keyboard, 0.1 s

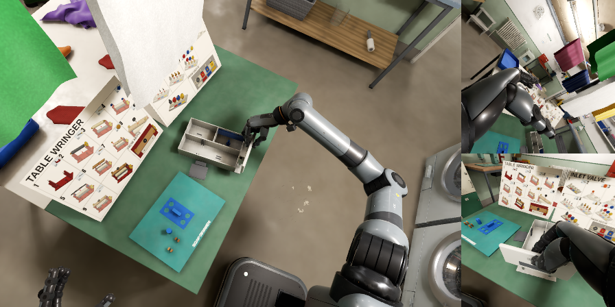R 173 841 396, -15 87 -47, -93 4 37, 4, tips 16 35 123, 24 55 125, 6 56 124, -13 42 57. L -219 585 -48, 37 -4 93, 92 -11 -37, 96, tips 17 13 122, 29 -106 124, 6 -107 125, -18 -107 121. Camera 1000, 11 92 38, 99 -12 0

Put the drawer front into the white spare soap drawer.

R> d2 f3 w1 q1 x4
